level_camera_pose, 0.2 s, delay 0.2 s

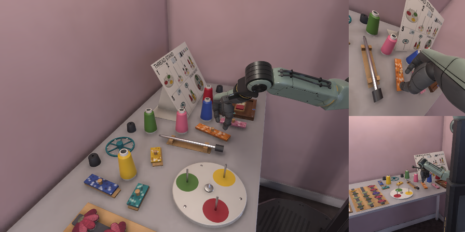R 171 455 641, 1 100 0, -35 0 94, 18, tips 19 30 149, 20 82 150, 8 52 89, -14 49 79. Base. Camera 1363, -2 55 84, 100 3 0
R543614410501600500465500594018t500500500i500500500m500500500r500500500 B500500500

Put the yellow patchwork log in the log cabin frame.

R524614402500600499422500563019r500500499
